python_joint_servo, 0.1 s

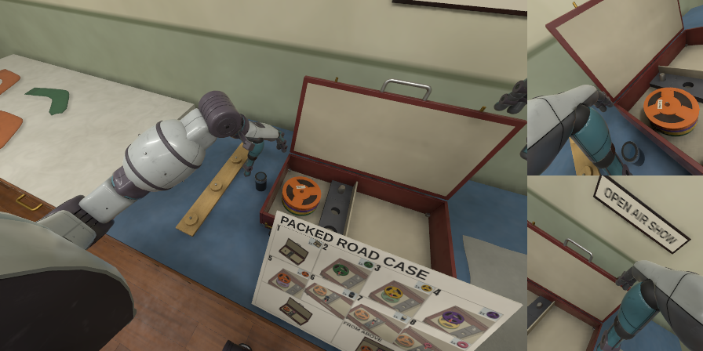R joints 80 55 -32 124 60 -103 47, 637 -275 415, 0 0 -100, 100 0 0, 119, tips 21 -14 152, 30 130 154, 6 130 155. L joints 39 44 -20 125 46 -80 18, 612 209 138, -1 -6 -100, -92 40 -1, 119, tips 21 22 148, 30 -138 149, 5 -138 150. Torso joints 494. Base. Head 23 52. Camera 177 29 653, 57 24 -79, 40 -92 0
right.servo_j([1.401, 0.962, -0.559, 2.171, 1.051, -1.802, 0.825])
right.gripper.move(0.119)
right.move_thumb(0.021, -0.014, 0.152)
right.move_index(0.030, 0.130, 0.154)
right.move_middle(0.006, 0.130, 0.155)
left.servo_j([0.686, 0.769, -0.343, 2.180, 0.801, -1.391, 0.315])
left.gripper.move(0.119)
left.move_thumb(0.021, 0.022, 0.148)
left.move_index(0.030, -0.138, 0.149)
left.move_middle(0.005, -0.138, 0.150)
torso.move(0.494)
base.move(0.000, 0.000, 0.000)
head.move(0.406, 0.906)

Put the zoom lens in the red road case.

left.servo_j([0.604, 0.792, -0.251, 2.113, 0.971, -1.296, 0.263])
left.move_thumb(0.021, 0.011, 0.153)
left.move_index(0.030, -0.127, 0.154)
left.move_middle(0.005, -0.127, 0.154)
